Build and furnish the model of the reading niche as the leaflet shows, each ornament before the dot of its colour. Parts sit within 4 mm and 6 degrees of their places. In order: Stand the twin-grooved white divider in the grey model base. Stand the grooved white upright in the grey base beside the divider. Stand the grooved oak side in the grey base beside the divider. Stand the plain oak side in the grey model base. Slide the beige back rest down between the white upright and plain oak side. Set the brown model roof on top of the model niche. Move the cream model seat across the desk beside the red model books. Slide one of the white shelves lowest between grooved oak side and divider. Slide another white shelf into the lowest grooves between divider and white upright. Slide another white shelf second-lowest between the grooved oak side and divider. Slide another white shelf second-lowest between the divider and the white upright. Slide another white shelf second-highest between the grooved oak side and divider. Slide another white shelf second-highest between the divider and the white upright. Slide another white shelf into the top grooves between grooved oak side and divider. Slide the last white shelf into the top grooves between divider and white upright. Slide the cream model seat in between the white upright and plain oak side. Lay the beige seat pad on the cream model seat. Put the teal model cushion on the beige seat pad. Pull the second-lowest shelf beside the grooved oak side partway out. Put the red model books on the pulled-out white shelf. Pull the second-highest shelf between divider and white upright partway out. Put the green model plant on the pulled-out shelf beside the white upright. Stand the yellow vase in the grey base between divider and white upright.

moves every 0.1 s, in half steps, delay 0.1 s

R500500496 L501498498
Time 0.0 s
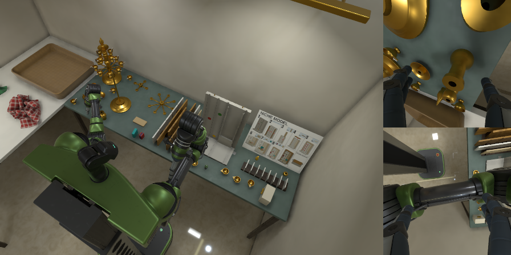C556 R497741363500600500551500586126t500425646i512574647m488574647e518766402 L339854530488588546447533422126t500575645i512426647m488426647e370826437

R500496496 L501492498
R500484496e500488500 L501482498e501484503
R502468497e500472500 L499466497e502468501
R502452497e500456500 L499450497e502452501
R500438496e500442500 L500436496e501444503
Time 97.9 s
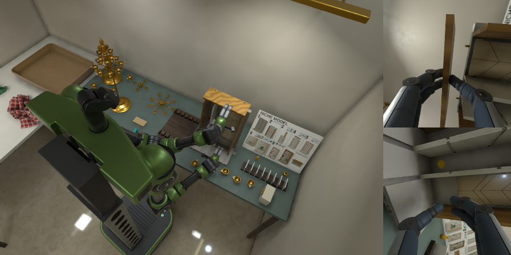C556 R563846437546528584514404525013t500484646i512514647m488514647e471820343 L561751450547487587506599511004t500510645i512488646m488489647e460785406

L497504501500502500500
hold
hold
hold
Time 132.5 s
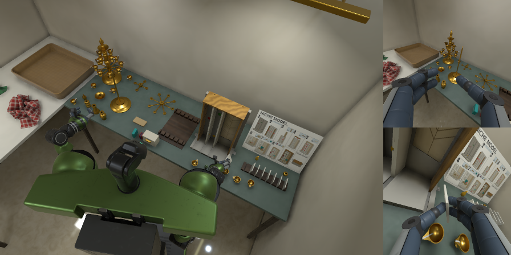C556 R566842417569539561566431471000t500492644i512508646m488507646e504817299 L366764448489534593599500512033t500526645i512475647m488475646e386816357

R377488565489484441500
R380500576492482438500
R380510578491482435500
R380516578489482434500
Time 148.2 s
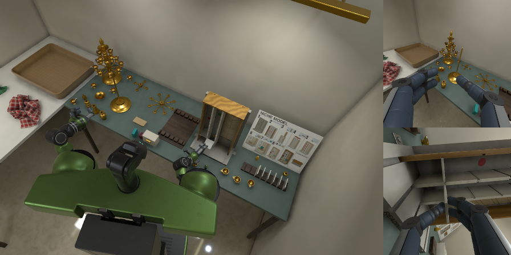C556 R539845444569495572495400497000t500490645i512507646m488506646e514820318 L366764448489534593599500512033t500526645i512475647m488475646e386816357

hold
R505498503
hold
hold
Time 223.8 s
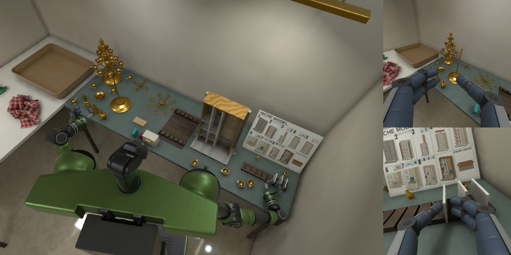C556 R648858387545526585586512451013t500485645i512514646m488514646e562806324 L367764448489534593599501512033t500526645i512475647m488475646e386816357

hold
hold
R497498501
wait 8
Rt500504500i500495500m500496500
hold
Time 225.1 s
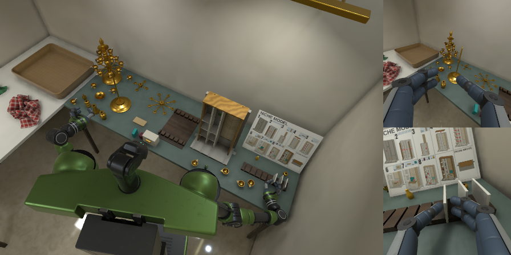C556 R648858388545526585586512451013t500485645i512514646m488514646e562806324 L367764448489534593599501512033t500526645i512475647m488475646e386816357

Rt500504500i500495500m500496500
Rt500499500i500495500m500496500
Rt500499500i500495500m500496500
Ri500495500m500496500
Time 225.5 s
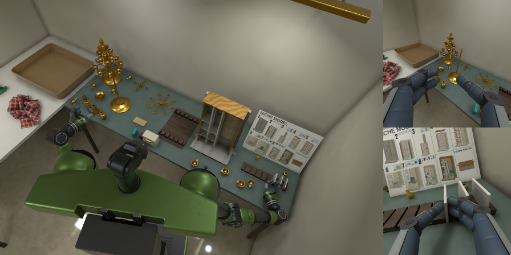C556 R648858388545526585586512451005t500487645i512509647m488510646e562806324 L367764448489534593599500512033t500526645i512475647m488475646e386816357

Rm500496500
Rt500505498i500497498m500498499
Rt500514494i500491495m500492496
Rt500521489i500485492m500486492
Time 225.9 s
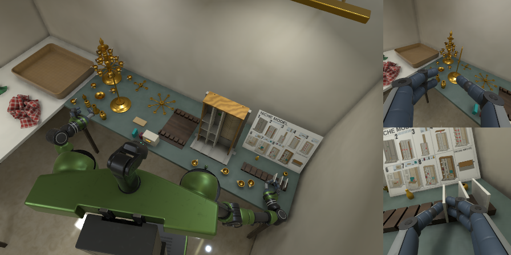C556 R648858388545526585586512451003t500486645i512506647m488507646e562806324 L367764448489534593599501512033t500526645i512475647m488475646e386816357

R498492496t500521489i500484492m500485492
R495476492i500483492
R489456488499500497500
R469438490494500491500
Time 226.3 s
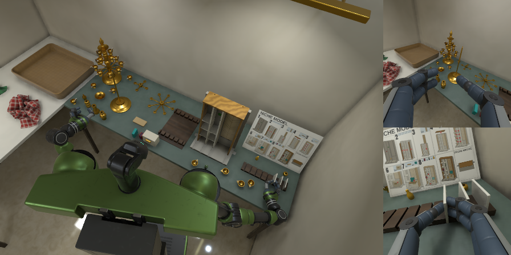C556 R648857388545526585586512451000t500489644i512505646m488505645e561806324 L367764448489534593599501512033t500526645i512475647m488475646e386816357

R444428498487500483500
R418430522478500472500
R397438544471500463500
R385442560467500458500
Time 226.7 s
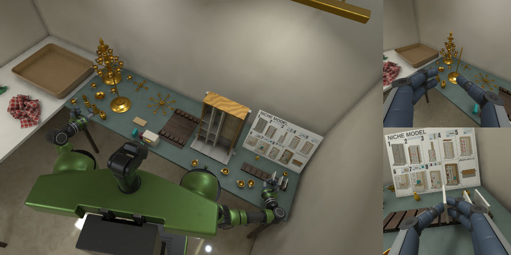C556 R639846388548529583587499450000t500489644i512505646m488506645e540816323 L367764448489534593599501512033t500526645i512475647m488475646e386816357

R383442563467500458500
R382440561465500457500
R382438556465500457500
R381436551465500457500
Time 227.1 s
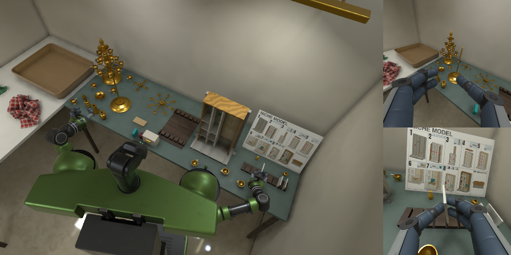C556 R622839397554533577584472453000t500489644i512505646m488506645e524819323 L366764448489534593599500512033t500526645i512475647m488475646e386816357

R379434547467500458500
R377434541468498457500
R377436539471498456500
R376440536474496455500
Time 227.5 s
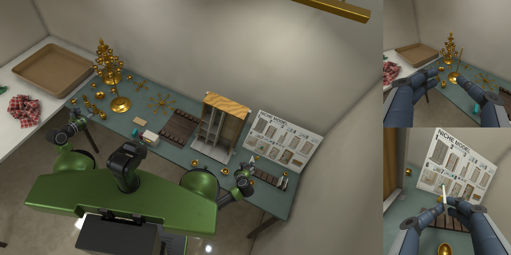C556 R603828405563534570573444461000t500489644i512505646m488506645e508819317 L366764448489534593599500512033t500526645i512475647m488475646e386816357

R374446535474496455500
R373450536476494455500
R374452539479494451500
R375454545481492451500
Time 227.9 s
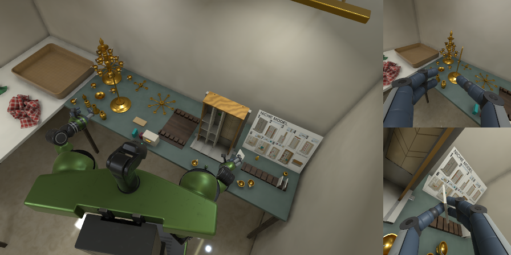C556 R579818412570526567554420474000t500489644i512505646m488506645e503818304 L366764448489534593599500512033t500526645i512475647m488475646e386816357

R377456550484492450500
R380458557487492449500
R382460561488492448500
R383462566488492448500
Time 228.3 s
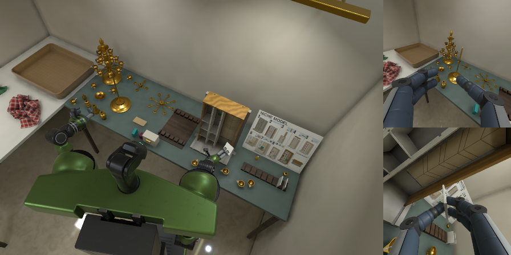C556 R562812420573514567533407483000t500489644i512505646m488506645e509817300 L366764448489534593599500512033t500526645i512475647m488475646e386816357

R387462571490492449500i500483491
R401466572491492454500
R419470569492494460500
R450480561494496472500
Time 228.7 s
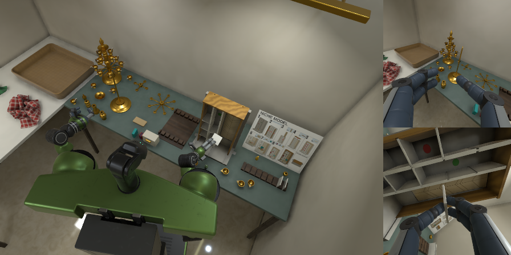C556 R541805433571496570503400491000t500489644i512505646m488506645e514819313 L366764448489534593599500512033t500526645i512475647m488475646e386816357

R478486550496496483500
R499494532
R506498518
R507498507
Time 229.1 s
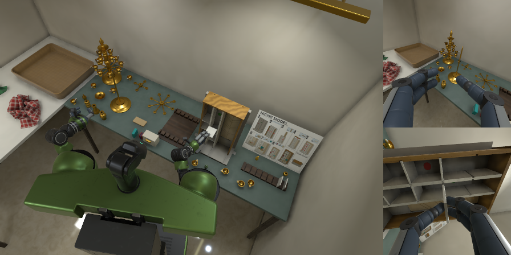C556 R537803441569490572493400493000t500489644i512505646m488506645e513820320 L366764448489535593599500512033t500526645i512475647m488475646e386816357

hold
R503500499
hold
hold
hold
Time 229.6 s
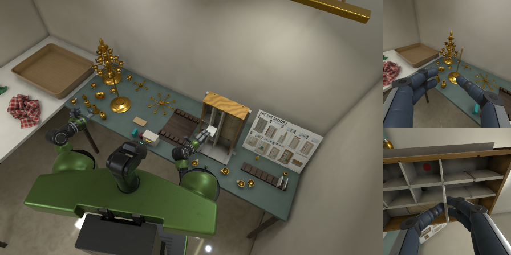C556 R538803442569490572493400493000t500489644i512505646m488506645e513820321 L366764448489534593599500512033t500526645i512475647m488475646e386816357

R501498498
hold
hold
R504498498
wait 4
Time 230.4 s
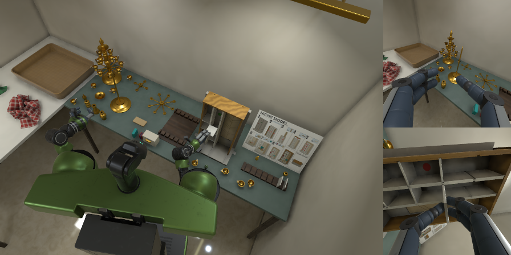C556 R538803442569490572493400493000t500489644i512505646m488506645e513820321 L366764448489534593599500512033t500526645i512475647m488475646e386816357

R504500500501502503500t500519491i500482490
R508498505499502506500
R511498509
R511498509
R507500507
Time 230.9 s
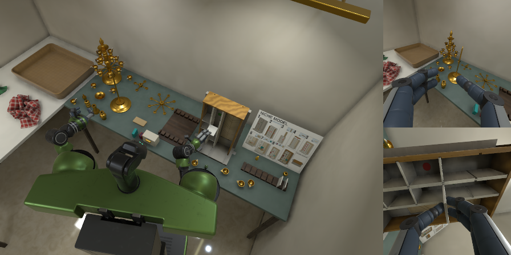C556 R539803443570493571496400494000t500489644i512505646m488506645e513820323 L366764448489534593599500512033t500526645i512475647m488475646e386816357

R506498506502500501500
R504498505
hold
hold
